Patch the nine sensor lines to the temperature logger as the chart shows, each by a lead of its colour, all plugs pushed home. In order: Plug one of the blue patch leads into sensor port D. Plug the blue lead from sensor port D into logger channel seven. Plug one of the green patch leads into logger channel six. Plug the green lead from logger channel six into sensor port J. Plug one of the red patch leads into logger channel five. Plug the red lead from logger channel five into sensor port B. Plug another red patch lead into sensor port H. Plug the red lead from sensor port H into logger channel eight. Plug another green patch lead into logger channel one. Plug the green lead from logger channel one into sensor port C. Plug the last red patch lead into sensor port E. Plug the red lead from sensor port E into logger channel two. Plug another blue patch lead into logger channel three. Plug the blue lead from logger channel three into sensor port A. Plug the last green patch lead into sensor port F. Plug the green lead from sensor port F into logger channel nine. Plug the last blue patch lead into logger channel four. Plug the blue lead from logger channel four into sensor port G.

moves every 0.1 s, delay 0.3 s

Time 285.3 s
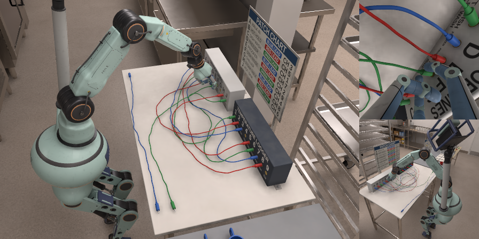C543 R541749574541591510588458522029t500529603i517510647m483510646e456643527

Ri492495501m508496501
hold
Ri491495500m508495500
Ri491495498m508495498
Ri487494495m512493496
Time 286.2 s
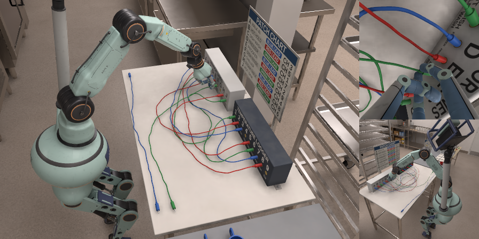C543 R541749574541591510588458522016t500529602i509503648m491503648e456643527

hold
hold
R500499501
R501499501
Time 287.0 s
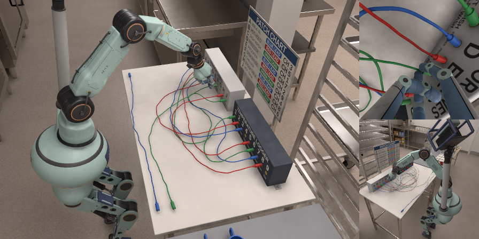C543 R541749574541591510588458522015t500529602i511501648m494501646e456643527

R508500502m498510502
R508500502m497518503
R507500502t500499498m495519503
Rm494520504
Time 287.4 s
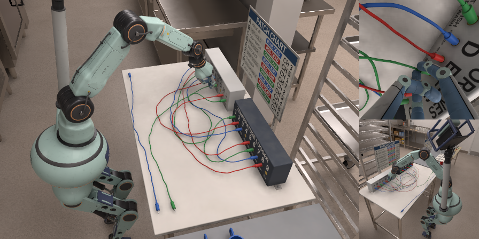C543 R543748575540591510588458522016t500529603i511496647m494496645e457644527

Rm495520505
R506500501500500499500m499518505
hold
Rm510488496
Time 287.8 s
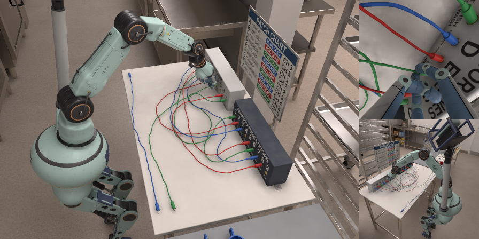C543 R543748575540591510588458522018t500528601i506495645m485504647e458645527

Rt500501501i510505504m502488496
Rt500501502i510505502m494488497
R503500500i507507501m487494498
Ri505510501m491501499
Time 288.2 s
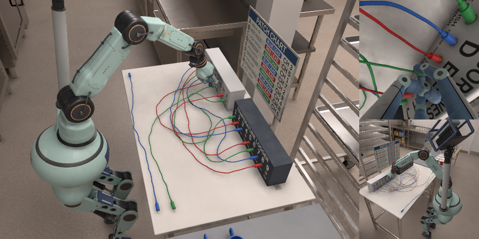C543 R544748575541591510588458522021t500528601i507492644m486509649e458645528

Rt500499498i509509502m500506499
Ri507505503m506506500
Ri503504502m506504500
Ri498504500
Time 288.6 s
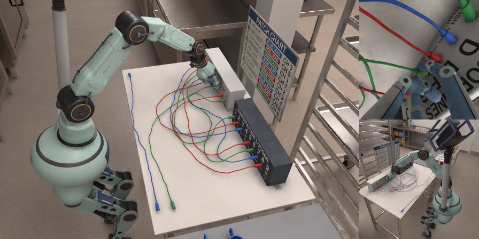C543 R545748575541591510588458522029t500528602i516501645m477505647e458645528

Ri497504499
Rt500500501i498503500
Rt500501501i499502500
Rt500501502i499502500
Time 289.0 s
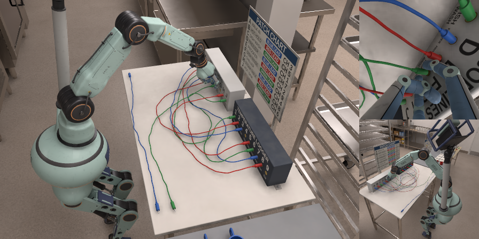C543 R545748575541591510588458522028t500528600i518507647m483509647e458645528

hold
R499500500
R495501499
R492502497
R491502497
R492502498
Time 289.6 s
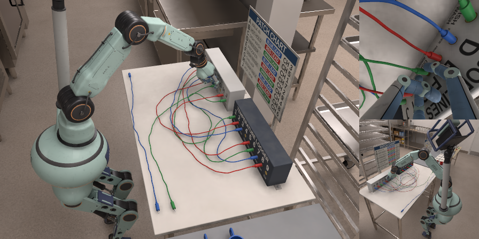C543 R544749575541591510588458522028t500529602i516509647m483509647e458645528

hold
hold
hold
Ri492495501m508496501
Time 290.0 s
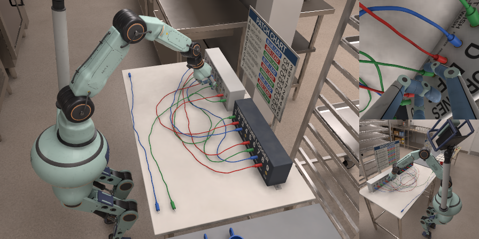C543 R541749574541591510588458522028t500529603i516509647m483509647e456643527

hold
Ri491495500m509495500
Ri492496498m508496498
Ri488494495m512494495
Ri485495493m515495494
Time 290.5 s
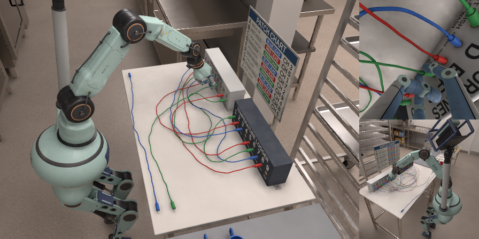C543 R541749574541591510588458522022t500529602i512506649m488507648e456643527

Ri484496491m516495492
Ri483498491m517497491
Rt500499498i483500491m517499491
hold
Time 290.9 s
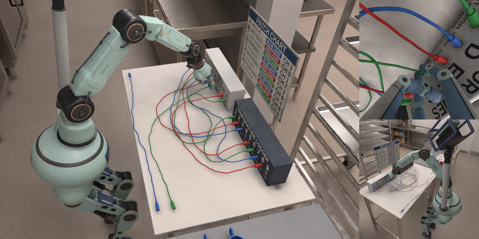C543 R541749574541591510588458522016t500529603i509503648m491503648e456643527

hold
hold
R500498500
R501497501
R504497502
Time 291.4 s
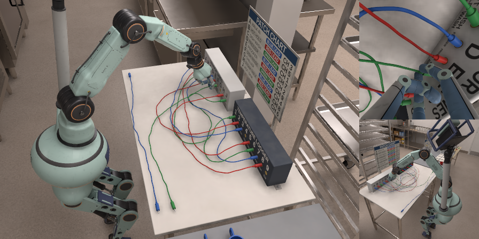C543 R541749574541591510588458522015t500528601i509503647m492503647e456643527

R506497502
R507497502
R508498502
R508498502
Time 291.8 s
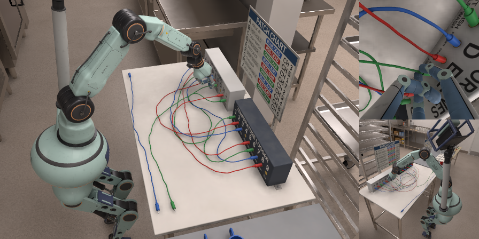C543 R541748574541591510588458522014t500528601i509502647m492501647e456643527

R508498502t500500499i497508501m502508501
R508499502i495514502m503515502
Ri497515503m501516503
Ri498516504m500517503
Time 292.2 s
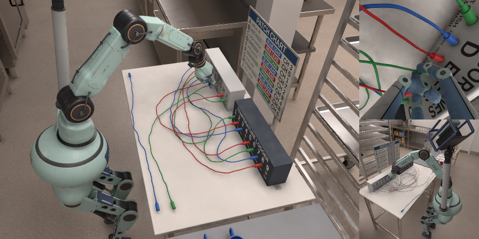C543 R543748575540591509588459522015t500528601i509497645m491497645e457644527

Rt500500501i500517504m499518504
Rt500501502i501517504m498518504
R506500502
R506500503
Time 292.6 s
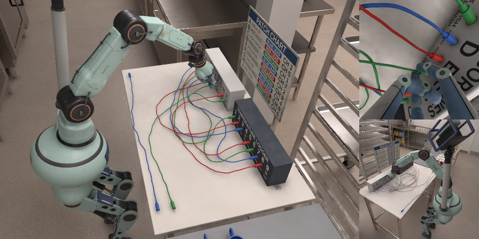C543 R543748575540591509588459522016t500528600i509497646m490497646e457644527

R508500503
R510500503
R510500503
hold
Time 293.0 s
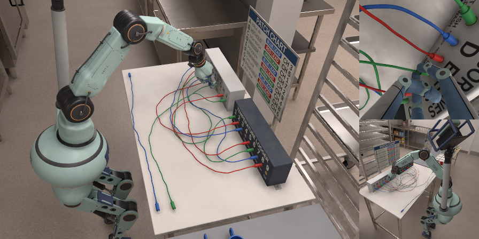C543 R542748575540591509588459522016t500528602i509498646m489499646e457644528

hold
Ri495507499m509500497
Ri493494495m513488493
Rt500500501i492490494
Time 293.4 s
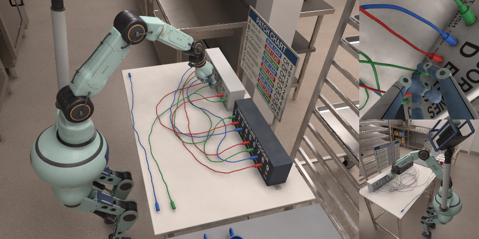C543 R544747576541591510588458522022t500529602i510507649m487510649e458645528

R499500500i493493496m511493495
R498500500i494496497m510496496
R498500500i494498497
R501500501
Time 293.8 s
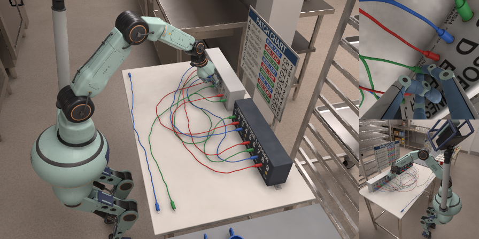C543 R545748576541591510588458522019t500529602i509507647m489507648e458645528

hold
hold
hold
Rt500499498i508504499m494503500
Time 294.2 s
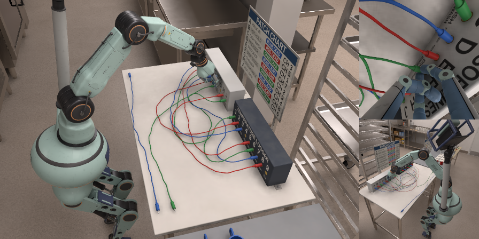C543 R546747576541591510588458522018t500529603i509505647m490506649e458645528

Rt500499499m492505500
Ri508504499m491505500
Rt500500501i505503501m493504501
Ri502501501m499500499
Ri500500501m502499499
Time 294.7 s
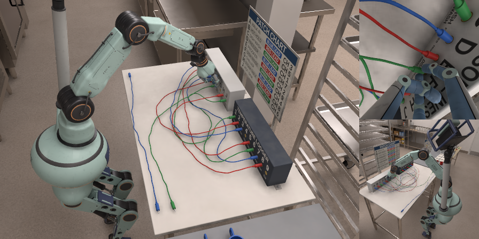C543 R546747576541591510588458522027t500528601i515509646m484510648e458645528

R501500500
Rm502499499
hold
hold
R494502498
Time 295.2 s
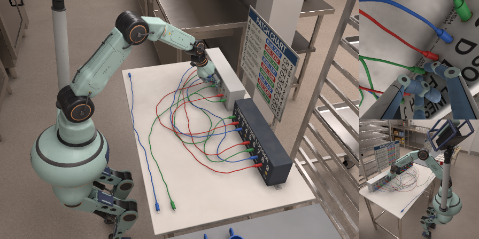C543 R546747576541591510588458522029t500528602i517510647m483510648e458646528

R488504496
R487504496
R490503497
R495502498500501500500
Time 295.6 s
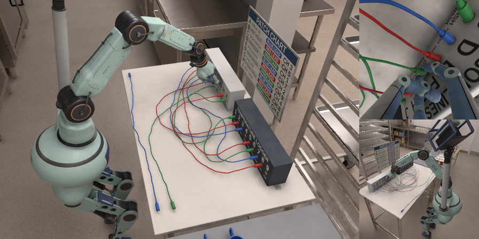C543 R543748575541591510588458522028t500528602i516509647m484509647e457644527

hold
hold
hold
Ri492496501m509495500
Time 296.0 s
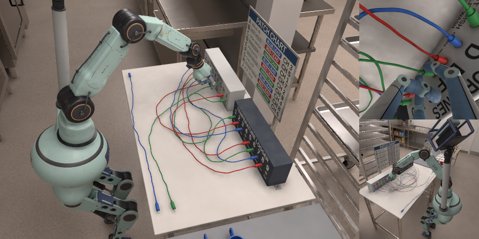C543 R541749574541591510588458521028t500528602i516509647m484509647e456643527

hold
Ri491495499m508495499
R499501500i491495498m508496498
Ri487493495m511495495
R500500500m513495495
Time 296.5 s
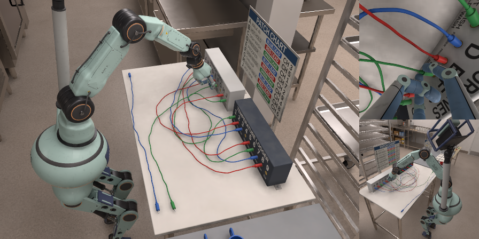C543 R541749574541591510588458521021t500528602i513507649m488506648e456643527

Rm515495493
Rm517496492
Rt500500499m517497491
hold
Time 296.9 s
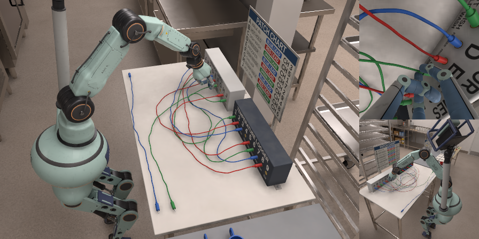C543 R541749574541591510588458521016t500528602i509503648m491503648e456643527

hold
R501499501
R502498501
R503498501
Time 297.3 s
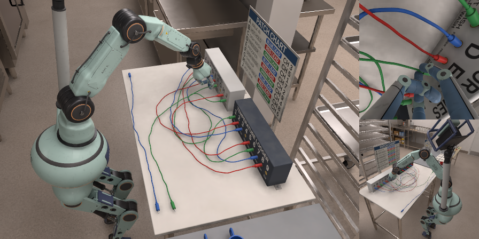C543 R541749574541591510588458521015t500528601i510503649m493503647e456643527

R505498501
R507498502
R508499502
R508500502t500500499m498508502
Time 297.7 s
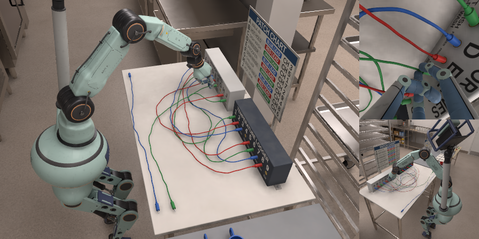C543 R541749574541591509588458521014t500528601i511501648m494501646e456643527

R508500502m497516503
R507500502m495520504
Rt500500501m494520504
Rm495520505
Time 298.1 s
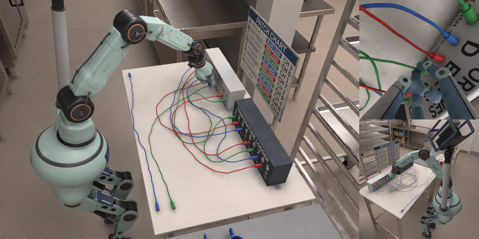C543 R543748575541591509588458521016t500528601i510496647m492496645e457644528

Rt500500502m497519505
hold
Rm511488496
R502500498t500500498m511484494
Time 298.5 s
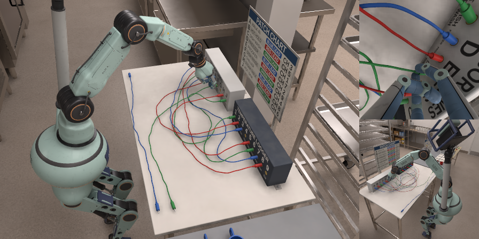C543 R543748575541591509588458521021t500528601i506494645m484510649e458645528

R504500499m510486495
R505500500m508494496
Rm507498498
Rm507500498
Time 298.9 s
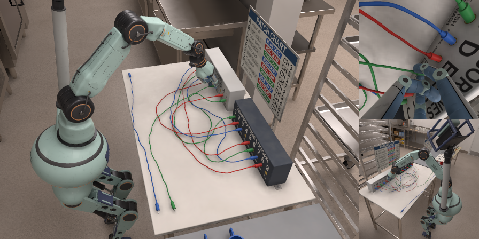C543 R544748575541591510588458521020t500528601i506492644m486508650e458645528

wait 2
Rt500500502i511506503m493505499
Ri509505502m493506499
Ri508505501m493506499
Rt500500499i509507502m497502498
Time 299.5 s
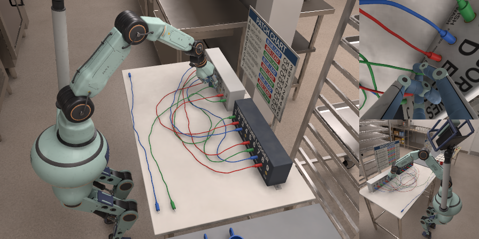C543 R544748575541591509588458521021t500528600i506491644m486508650e458645528

Rt500500498i509508503m502498498
Ri504509502m503497498
Ri499508501
Ri497506500m502498500
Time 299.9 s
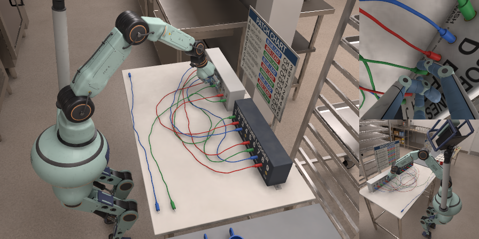C543 R545748575541591509588458521030t500528601i517497646m480513648e458645528

Rt500500501i498505499
Ri499503499
Rt500500502
hold
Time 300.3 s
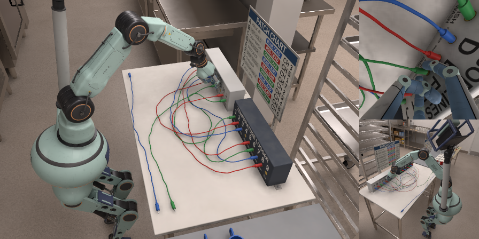C543 R545748575541591509588458521029t500528600i518507647m483510647e458645528

hold
R498501500500499500500
R497502499
Ri499500500
hold
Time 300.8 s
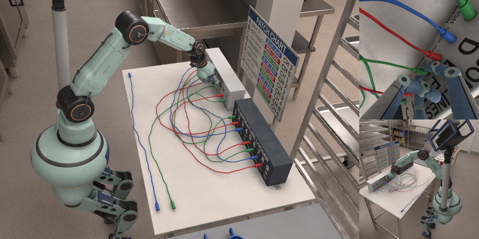C543 R545748575541591510588458522028t500528602i517509646m483509647e458645528

hold
Ri487493496m513493495
Ri484491491m516491491
Ri484491490m516491490
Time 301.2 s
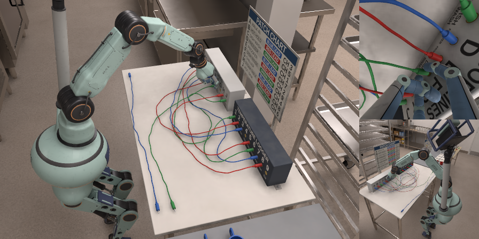C543 R544749575541591510588458522028t500528602i516509646m483509647e458645528

Ri484492489m516492489
Ri483494489m517494489
Ri482496489m518496489
Rt500500499
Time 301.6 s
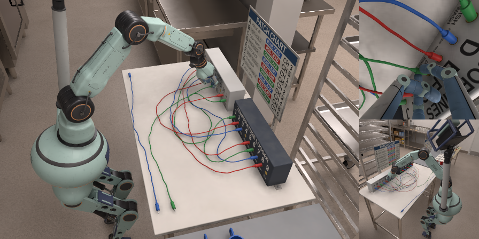C543 R545749575541591510588458522018t500528602i511503643m489503643e458645528

Rt500500498
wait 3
R495500499
R491500498
R490497498500500501500
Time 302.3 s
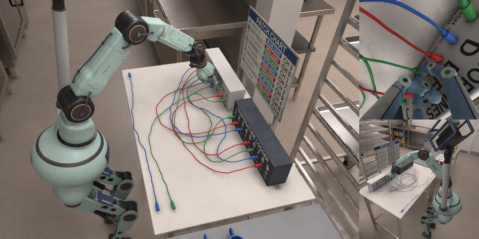C543 R545749575541591510588458522017t500528600i511502643m489503643e458645528

R490496498
R490494498500500502500
R491494498
R495497499
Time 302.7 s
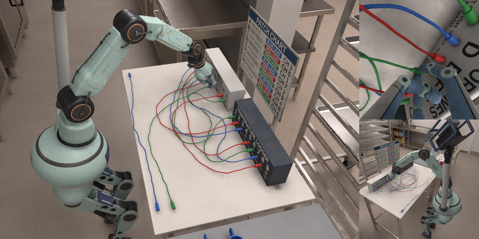C543 R541748574541591510588458522017t500528600i511502643m489502643e456642527

R499499500500500501500
hold
hold
R505502501499501500500
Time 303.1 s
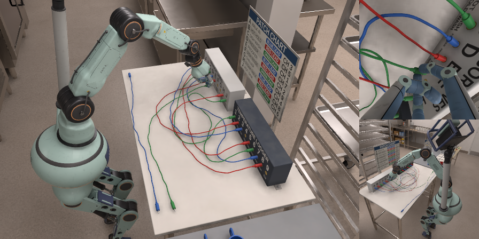C543 R538746574539591510589460522017t500528600i511502643m489502643e454641526

R510505503
R510506503499501501500
R509503502
R508501502
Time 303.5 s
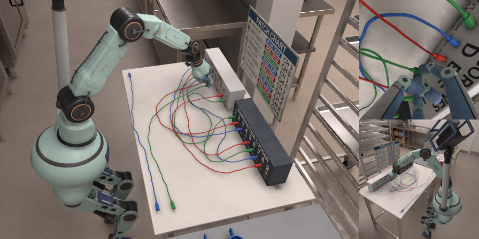C543 R540747574539592509589460521017t500528600i511502643m489502643e456643527

R507500502
R507500502
R506500501
R506499501
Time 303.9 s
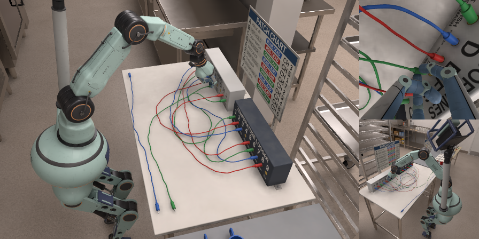C543 R543748575538592508590461521017t500528600i511502643m489502643e458646528

R506500502
hold
hold
R501500499
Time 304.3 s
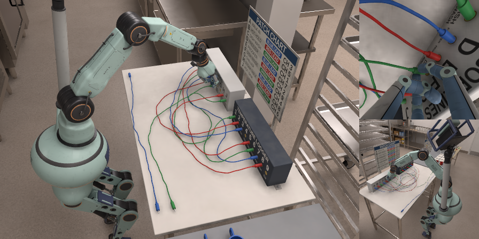C543 R545748576538592508590461521017t500528600i511499642m489499642e459647529

R499500499
hold
R499500500
hold
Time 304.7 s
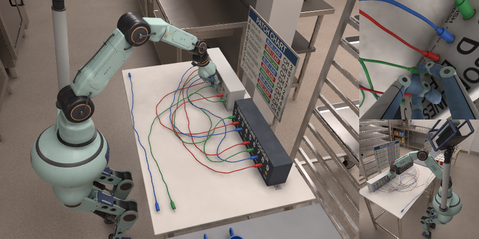C543 R546748576538592508590461521017t500528600i511499642m489499642e459647529

hold
Ri501503498m499503498
Ri508504499m492504499
Rt500500501i508504499m492504499
Ri508504499m492504499
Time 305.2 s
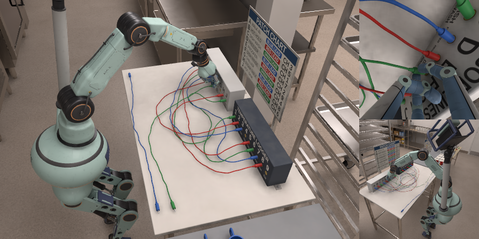C543 R546748576538592508590461521017t500528600i511500642m489500642e459647529

Rt500500502i505506503m495506503
Ri500505504m500505504
Ri496503503m504503503
Rt500500498i497501503m504501503
